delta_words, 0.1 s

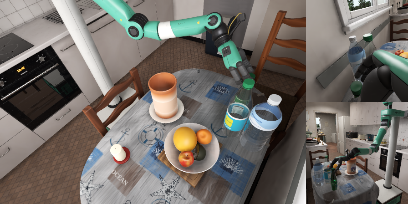R 328 523 545, 65 72 -25, -36 0 -93, 56, tips 21 20 153, 30 96 154, 6 96 154. Camera 748, -12 75 65, 99 15 0

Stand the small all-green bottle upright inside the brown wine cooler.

R right 1 down 1 tipaway 0 open 1t500500500i500500500m499500500
